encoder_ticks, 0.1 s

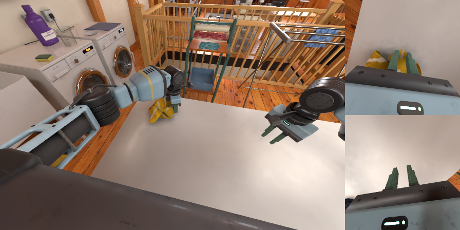R joints 107 57 -83 108 86 -90 102, 484 -295 914, 0 1 -100, 77 63 1, 24. L joints 99 10 -79 50 74 -84 148, 640 97 820, 1 -5 -100, -94 -33 0, 20. Torso joints 415. Base. Head 12 50. Camera 185 16 1317, 63 13 -77, 21 -98 0
3270,2697,1098,3278,3022,1019,3203,24,3180,2158,1152,2617,2889,1097,3736,20,415,0,0,2048,2185,2617

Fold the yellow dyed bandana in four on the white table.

3270,2697,1098,3278,3022,1019,3203,24,3177,2156,1152,2613,2888,1100,3734,20,415,0,0,2048,2185,2617
